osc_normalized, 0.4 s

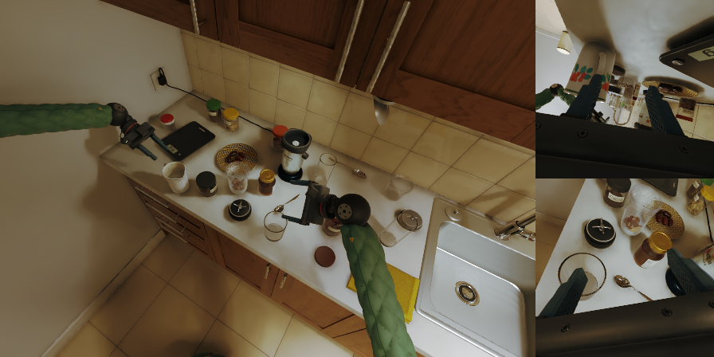R 728 51 180, 5 83 -56, 83 28 48, 102. L 679 622 87, 7 -81 -58, 99 15 -8, 56. Base. Camera 323 -80 832, 53 29 -80, 54 -84 5

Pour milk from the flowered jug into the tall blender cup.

[0.002, -0.001, -0.001, 0.000, 0.000, 0.000, -0.85, -0.128, -0.082, -0.034, -0.009, -0.110, -0.348, -0.01, 0.000, 0.000, 0.000]
